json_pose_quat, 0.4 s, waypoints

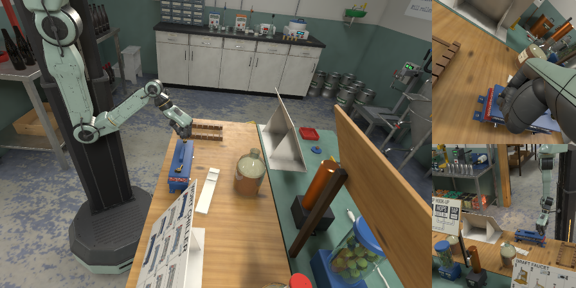R 225 367 121, 0 0 -100, 74 68 0, 0, tips 27 53 97, 24 54 147, 8 52 89, -13 48 80. Base. Camera 1025 3 757, -65 46 -61, 52 85 9
{"arm": {"position": [0.225, 0.367, 0.121], "rotation": [0.000, 0.402, 0.916, -0.001], "gripper": 0.000, "thumb": [0.027, 0.053, 0.097], "index": [0.024, 0.054, 0.147], "middle": [0.008, 0.052, 0.089], "ring": [-0.013, 0.048, 0.080]}, "base": [0.000, 0.000, 0.000]}

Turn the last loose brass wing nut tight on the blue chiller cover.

{"arm": {"position": [0.248, 0.388, 0.120], "rotation": [-0.001, 0.400, 0.916, -0.001], "thumb": [0.028, 0.054, 0.097], "index": [0.024, 0.052, 0.146], "ring": [-0.014, 0.048, 0.080]}, "base": [0.000, 0.000, 0.001]}
